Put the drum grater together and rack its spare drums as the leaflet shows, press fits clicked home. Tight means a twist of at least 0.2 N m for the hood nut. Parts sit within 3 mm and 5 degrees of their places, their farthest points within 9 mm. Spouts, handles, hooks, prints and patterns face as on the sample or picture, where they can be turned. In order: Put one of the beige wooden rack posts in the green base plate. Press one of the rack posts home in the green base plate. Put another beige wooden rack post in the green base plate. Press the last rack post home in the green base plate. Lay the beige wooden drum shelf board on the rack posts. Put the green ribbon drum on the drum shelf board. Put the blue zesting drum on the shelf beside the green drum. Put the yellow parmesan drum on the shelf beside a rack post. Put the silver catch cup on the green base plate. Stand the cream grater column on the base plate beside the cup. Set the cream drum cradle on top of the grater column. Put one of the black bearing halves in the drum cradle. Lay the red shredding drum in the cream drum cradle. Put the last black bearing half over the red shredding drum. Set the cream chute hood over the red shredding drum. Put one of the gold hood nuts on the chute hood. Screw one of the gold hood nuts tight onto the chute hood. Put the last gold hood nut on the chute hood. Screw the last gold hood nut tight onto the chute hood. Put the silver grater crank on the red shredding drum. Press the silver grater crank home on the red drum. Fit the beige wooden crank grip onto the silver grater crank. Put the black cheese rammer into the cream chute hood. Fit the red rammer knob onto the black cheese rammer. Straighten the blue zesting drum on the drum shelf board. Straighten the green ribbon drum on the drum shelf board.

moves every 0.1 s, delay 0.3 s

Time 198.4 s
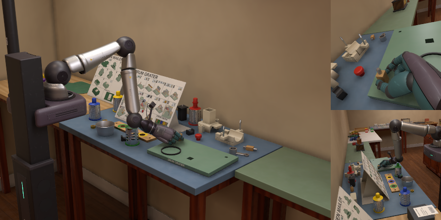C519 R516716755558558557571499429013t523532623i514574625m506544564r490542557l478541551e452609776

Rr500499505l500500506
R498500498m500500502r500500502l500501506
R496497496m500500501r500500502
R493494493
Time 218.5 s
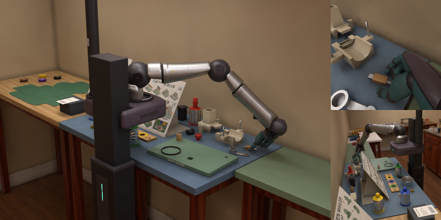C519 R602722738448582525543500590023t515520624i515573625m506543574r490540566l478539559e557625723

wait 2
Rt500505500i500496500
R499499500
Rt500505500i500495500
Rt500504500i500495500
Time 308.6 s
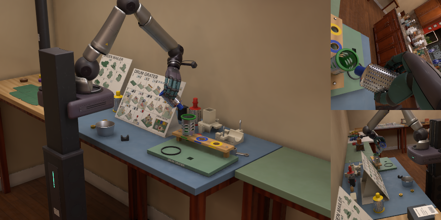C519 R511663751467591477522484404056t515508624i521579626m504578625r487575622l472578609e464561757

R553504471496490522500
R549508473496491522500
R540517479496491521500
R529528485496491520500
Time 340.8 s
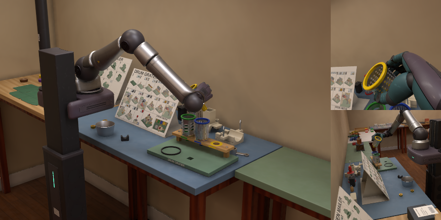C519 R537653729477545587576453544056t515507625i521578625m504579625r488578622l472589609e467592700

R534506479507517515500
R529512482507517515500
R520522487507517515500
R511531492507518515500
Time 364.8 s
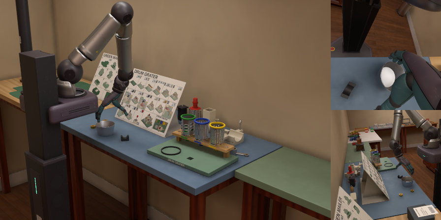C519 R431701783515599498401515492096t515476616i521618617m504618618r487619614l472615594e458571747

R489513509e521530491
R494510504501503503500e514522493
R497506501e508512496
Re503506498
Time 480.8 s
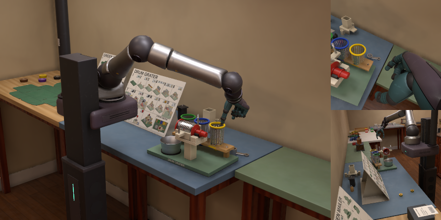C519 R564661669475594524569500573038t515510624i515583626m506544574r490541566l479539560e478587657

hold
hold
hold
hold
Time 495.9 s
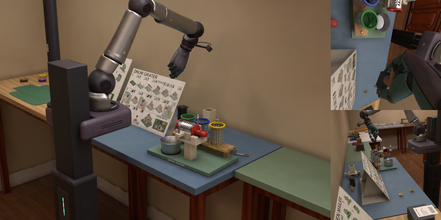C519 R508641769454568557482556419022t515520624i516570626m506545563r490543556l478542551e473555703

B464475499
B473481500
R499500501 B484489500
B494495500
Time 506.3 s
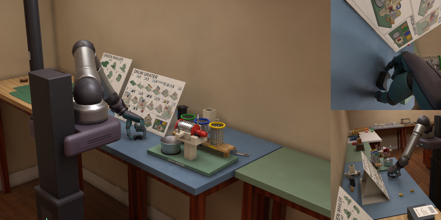C519 R465722774516584447596500529035t515512624i515581626m506543574r490541566l479539560e411608739

R500499499500500500500
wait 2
Rt500505500i500495500
hold
Ri500494500
Rt500504500i500493500
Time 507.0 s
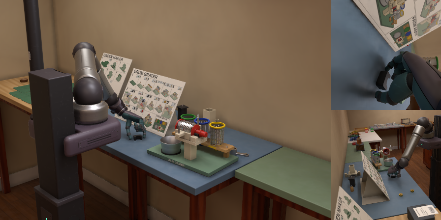C519 R465722774516582445596501529035t515512624i515581626m506543574r490541566l479539560e411609739

Rt500504500i500493500
Rt500504500i500493500
Rt500504500
Rt501505499i501493498
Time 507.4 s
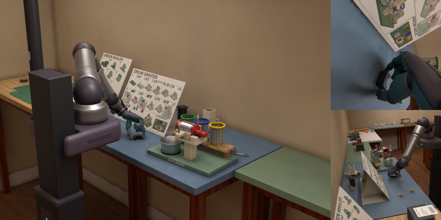C519 R465722774516582445596501529026t515518624i515573626m506543574r490541566l479539560e411609739

Rt501512498i502487497m500500497r500500497l500500498
Rt501518496i502482494
Ri502483495m500500497r500500497l501500497
Rt501519496i502482495m500500497r500500497l501501497
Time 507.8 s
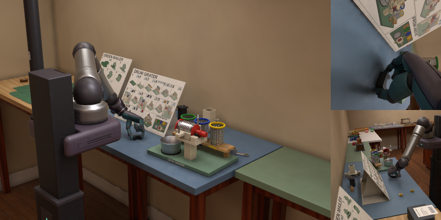C519 R465722774516582445596501529023t515519624i515569626m506543573r490541565l479539559e411609739

R500498499m500500497r500500497
R500495499m500500497r500500497l500500498
R501489498m500500497r500500497l500500498
R505480494502499501500
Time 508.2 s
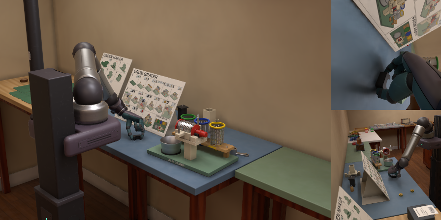C519 R465722774516582445596501529022t515519624i515569625m506543569r490541561l479540556e411609739

R510470489506498503500m500500497r500501497l500501498
R517463480510497506500
R523458472514496509500
R529455466517495511500m500501498r499501499l500501499
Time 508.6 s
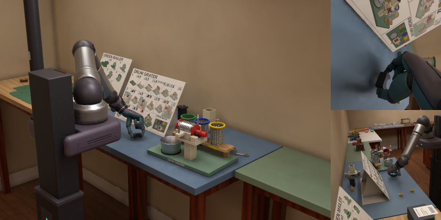C519 R466717773516583447595501530022t515520624i515569625m506543566r490541558l479540553e411603737

R532454462519495512500
R534454461520494513500
R534455460520494513500m500501500r500501499l500501499
R533456460520494513500
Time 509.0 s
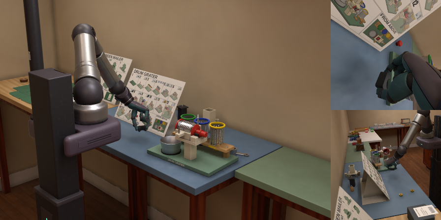C519 R474704764509593463593505536022t515520624i515569625m506544563r490542557l478541552e414582728

R532457461519494512500
R529462465517495511500
R526466470515496510500
R523471474513496509500
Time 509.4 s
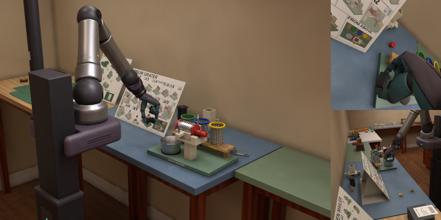C519 R485690752496599485589510544023t515520624i515569625m506545563r490543556l478542551e426563712

R519475478511497507500
R516479481510497506500
R513482484508498505500
R513483485508498505500
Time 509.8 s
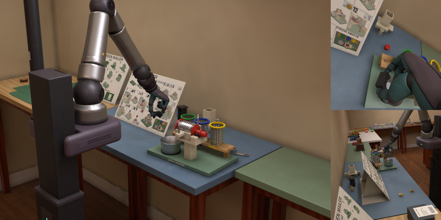C519 R492680744486599500586512549023t515520624i515569625m506545563r490543556l478542551e442552693

R513484485507498505500e532495453
R514485484508498505500e532498451
R514487483508498505500
R514488483508498504500
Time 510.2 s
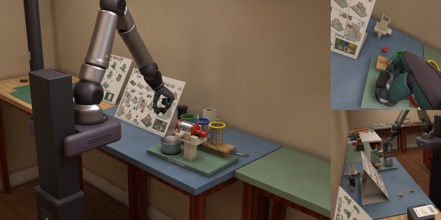C519 R496674740480598509584512553023t515520624i515569625m506545563r490543556l478542551e453549677

R515489483508498504500
R517491481508497505500
R521494477510497506500e539523432
R525497473511497507500e541533423
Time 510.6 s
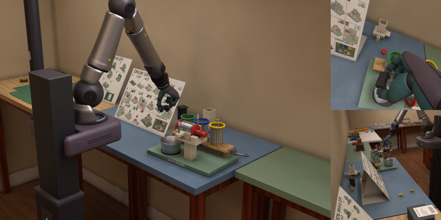C519 R500670735475596516582512556023t515520624i515569625m506545563r490543556l478542551e463550661

R531499466514496509500e544550407
R537500459517495511500e542570393
R543500453520495512500e534589387
R546500450521495512500e521600395
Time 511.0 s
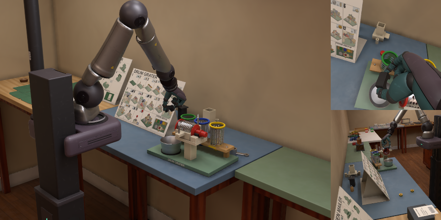C519 R507669728467591526579511560023t515520624i515569625m506545563r490543556l478542551e476559638

R546502449521495512500
R545504450520494512500
R541506453519494512500
R537508458517495511500
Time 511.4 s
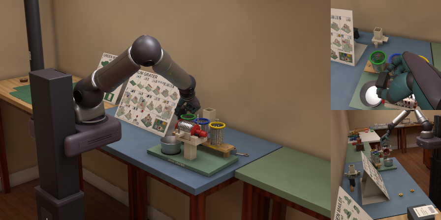C519 R521669713454578542574508567023t515520624i515569625m506545563r490543556l478542551e485589604

R528511468514496509500
R519513478510497506500
R510513488
R504511495
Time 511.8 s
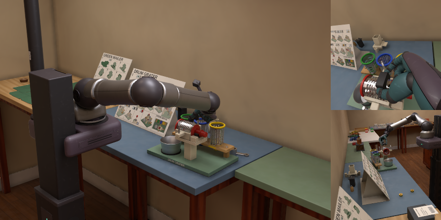C519 R534671699442562553569503572023t515520624i515569625m506545563r490543556l478542551e485614592

R501507499
R499504500
hold
hold
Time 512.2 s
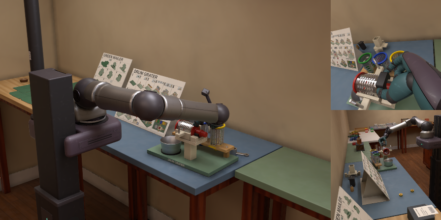C519 R537675696440558555568501573023t515520624i515569625m506545563r490543556l478542551e486621591

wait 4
R498499501
hold
hold
R498499501
hold
hold
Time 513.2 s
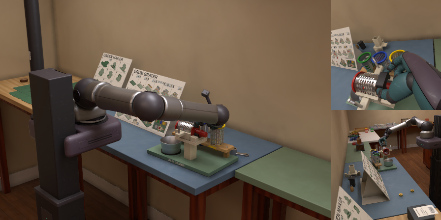C519 R537675696440558555568501573023t515520624i515569625m506545563r490543556l478542551e486621591

R499502501
R500504502500499501500
R500508502t500519496i503483496
R500510503501499501500
R500509502501499501500
R499507501
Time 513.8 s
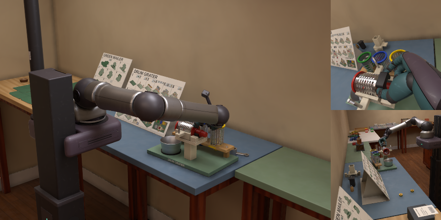C519 R537676696439557555567501574023t515520624i515569625m506545563r490543556l478542551e487622592

R499504500
hold
hold
Rt503518496
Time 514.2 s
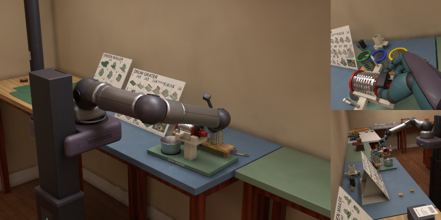C519 R537679697438556555567501574022t513520624i516569626m506545563r490543556l478542551e488625593

hold
hold
R499499501499501500500
R499500500497503502500
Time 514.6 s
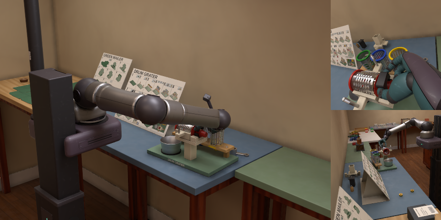C519 R537679697438556555567501574022t514520624i516570626m506545563r490543556l478542551e488625593

R499502500497504502500
R499504500497503502500
R498506500498502501500
R498507500
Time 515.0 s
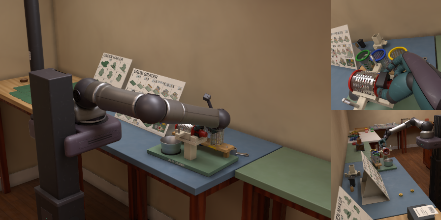C519 R537679697438556555568504573022t514520624i516570626m506545563r490543556l478542551e488623593

R498507500
R499506500500501500500
R499504501t503518496
hold
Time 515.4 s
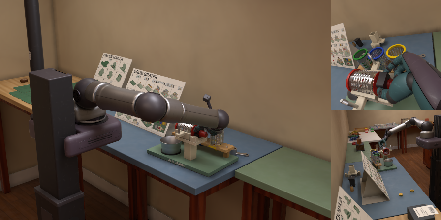C519 R537682697439557555570506572022t514520624i516570626m506545563r490543556l478542551e488623593

R499499500
hold
hold
hold
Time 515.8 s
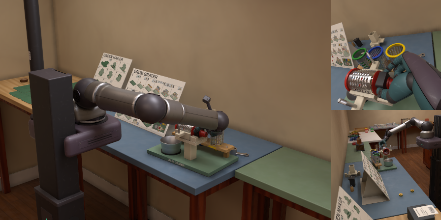C519 R537682697439557556570506571022t515520624i516569626m506545563r490543556l478542551e488624593

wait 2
Rt502514498i501487497
Rt501505499i500495499
Rt500499500i500501500
Rt500497500i500503500
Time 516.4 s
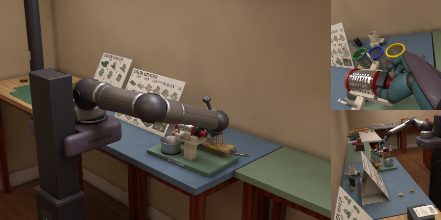C519 R537682697439557555570506571022t515520624i516569626m506545563r490543556l478542551e488623593

R498500501t500495500i501505500
Rt500492500i500511500m500499505r500500503l501498502
Rt500495500i500508500m500500506r500499504l500499503
Rt500499500i499505500m500500506r500498507l500499504
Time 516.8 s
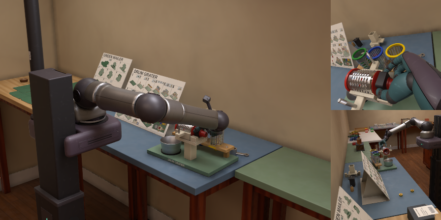C519 R537682697439557555570506571027t515517624i516573626m506545563r490543556l478542551e488623593

Rm500500506r500499504l500499503
Rm500499505r500500504l501497504
R499499500r500500502l501498503
R500497498i500499499m500499502r500500502l501500503
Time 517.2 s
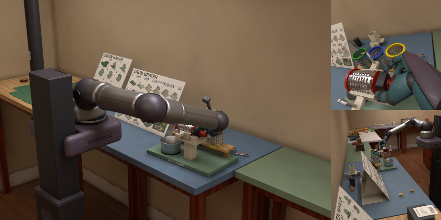C519 R537682697439557555570506571035t515513624i516581626m506545570r490541562l478540555e488623593

R503495496r500500502l500500502
R506492493l500500501
R510489491r500499501l500500501
R511487489
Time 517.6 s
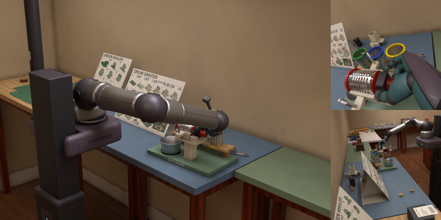C519 R538682696439557555570506571034t515513624i516580625m506543574r490541565l479539559e488623593

R511487489
R509489491
R506492493
hold
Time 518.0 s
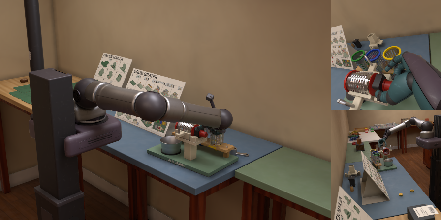C519 R541678693439557555570506571034t515513624i516580625m506543574r490540566l479539560e488621593

hold
hold
hold
Rt500499500i500502501m500500501
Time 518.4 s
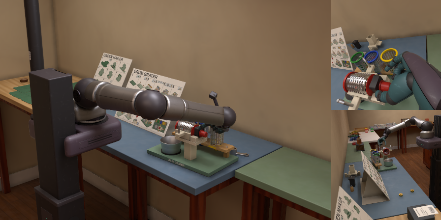C519 R543677691439557555570506571034t515513624i516580625m506543574r490540566l479539560e488621593

Rt499494501i501508502m499501512
Rt499485501i504517501m498514534
Rt500479499i506518499m499544546
Rt500481498i507517498m501558537
Rm502548516
Rt500495499m502525502
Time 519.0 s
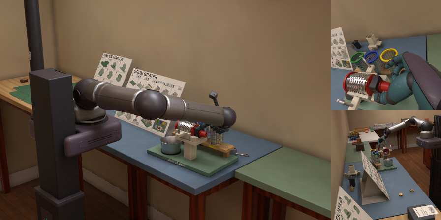C519 R543677691439557555570506571062t515499625i519596626m505557609r490540566l479539560e488621593

hold
hold
R500497507499500499500t500512501i500484501m500488500
R501495515498500498500t500513501m500488500
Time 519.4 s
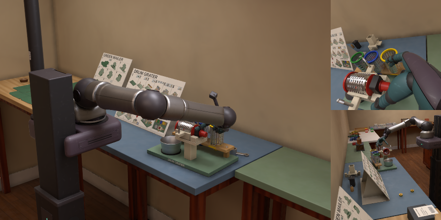C519 R543677691439557555570506571096t515488623i524606624m507605625r490540566l479539560e488621593

R502490530496500496500t500515501i500487500m500489500
R503486543495500494500t500506500i500496500
R505482555493500492500t500505500i500498500m500495500
R506480562492500491500t500503500m500495500
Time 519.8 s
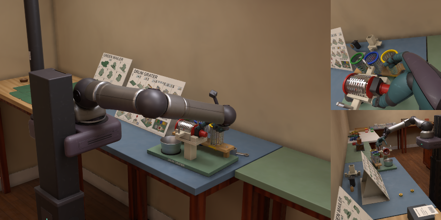C519 R544675695440559554570506571076t515501624i524590625m507594625r490540566l479539560e490619595

R506479565492500490500t500502500m499500500
R506479566492500490500t500507500i500496500m500498500r500500499l500500499e522468550
R506479566492501490500t500501500i500499500r500500501l501500500e519468553
R506478567492501490500
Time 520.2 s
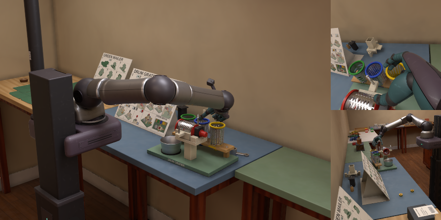C519 R546670714446568549570506571068t515506624i524588625m506589625r490540566l479539560e497608608

R505479565492501490500i500502500r500500501l500500501
R505481562493500491500
R504489557493500491500
R504497553493500491500
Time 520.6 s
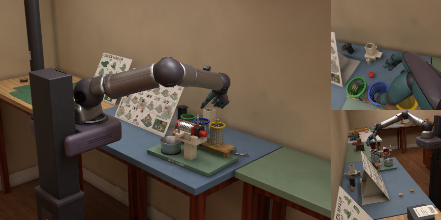C519 R549664735454578542571505570065t515507624i524587625m507588625r490540566l479539560e503598626

R504508553493500491500
R505517555493501491500
R505523558493501491500
R505526560492501490500
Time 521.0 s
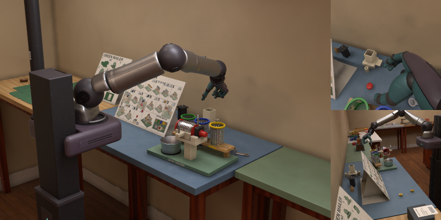C519 R552663753461585535571504570066t515507624i524587625m507588625r490540566l478539560e505592645

R505527561492500490500
R505527561492500490500
R505528561492500490500
R505528561492501490500
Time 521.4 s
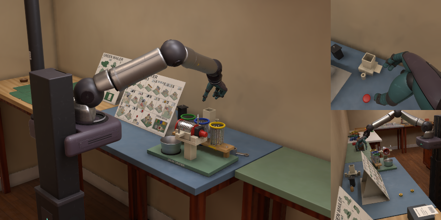C519 R554671772470591527572503569066t515507624i524587625m507588625r490540566l478539560e506593667

R505528560492501490500
R504528557493501490500
R503527547494500492500
R502525535495500494500
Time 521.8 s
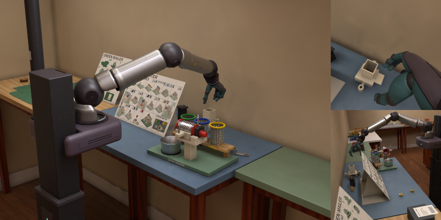C519 R557680792480596519572502569066t515507624i524587625m507588625r490540566l478539560e503602691

R501520520497500496500
R500514509
R499507502
hold
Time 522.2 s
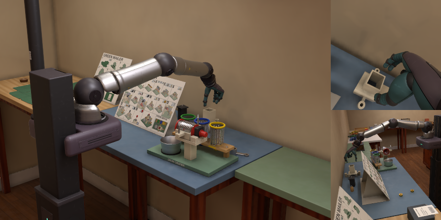C519 R558689806487598513572501569066t515507624i524587625m507588625r490540566l478539560e496617708

hold
hold
hold
hold
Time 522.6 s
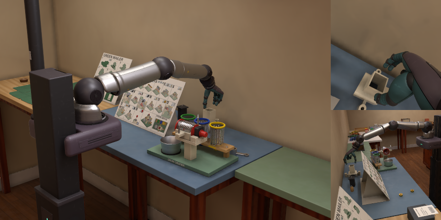C519 R558691807488598512572500569066t515507624i524587625m507588625r490540566l478539560e496619709

R500499497
R500499496
hold
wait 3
R499500499
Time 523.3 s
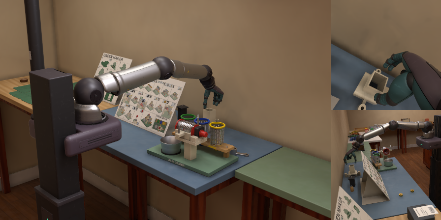C519 R558691806488598512573500569066t515507624i524587625m507588625r490540566l478539560e496618709

R499502499
R499504499
R499506499500501500500
R499506499
R498507499
R498507499
